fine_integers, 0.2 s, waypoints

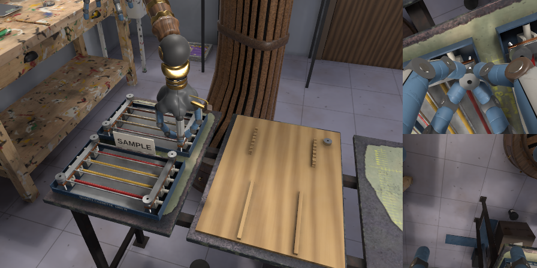R 462 -353 236, 0 0 -100, 0 100 0, 195, tips 0 -110 179, 109 0 179, 0 109 179, -109 0 179. L 627 400 86, 0 0 -100, 53 84 0, 20, tips 0 20 179, 20 0 178, 0 -20 179, -19 0 178. Camera 1049 1027 730, -48 -59 -65, -77 63 -1
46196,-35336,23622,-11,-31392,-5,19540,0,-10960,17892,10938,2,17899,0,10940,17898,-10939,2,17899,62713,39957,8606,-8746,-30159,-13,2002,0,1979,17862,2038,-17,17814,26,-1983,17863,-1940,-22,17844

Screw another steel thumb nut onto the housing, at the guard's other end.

46204,-35323,23636,-9,-31392,-10,19540,0,-10955,17894,10935,2,17900,0,10935,17900,-10935,2,17900,62683,39859,8260,-8776,-30149,-15,557,0,547,17081,119,-28,16685,-63,26,16759,-4,44,16701
